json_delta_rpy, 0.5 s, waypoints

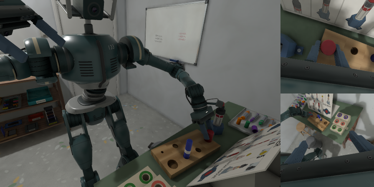R 335 -211 449, 47 57 -68, 68 -72 -13, 110. L 525 326 55, 53 1 -85, 2 -100 0, 36. Base. Camera 738 -234 496, -72 55 -43, 60 80 2

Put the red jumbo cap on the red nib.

{"left": {"position": {"x": 0.2, "y": 0.5, "z": 12.7}, "rotation": {"roll": 0.0, "pitch": 0.0, "yaw": 0.7}, "grip": 0.19}, "base": {"forward": -0.1, "left": 0.0, "turn_left": 0.0}}
